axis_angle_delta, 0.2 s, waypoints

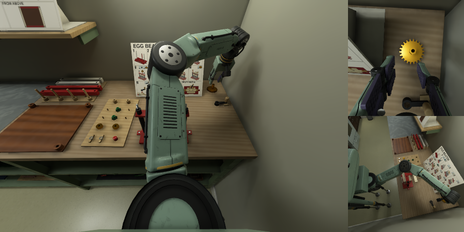R 863 -248 102, 33 3 -94, 6 -100 0, 40. Base. Head 0 48. Camera 235 0 475, 67 0 -74, 0 -100 0

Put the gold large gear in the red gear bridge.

position: 1.8 -0.6 -1.2; rotation: 0.00 -1.00 -0.06 0.2
base: 0.0 0.0 0.0
head: 0.1 0.0
